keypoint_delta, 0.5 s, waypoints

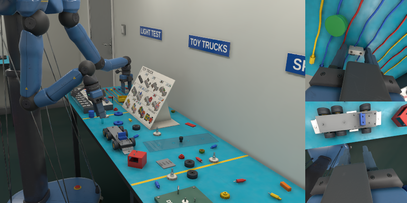R -236 507 1357, 24 97 -2, 48 -14 -87, 36. L -191 646 2267, 0 100 0, -72 0 -69, 50. Base. Camera 668, 0 31 95, 100 -1 0

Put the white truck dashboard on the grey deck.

R500500500 L500502500529500528471500473 B500500500
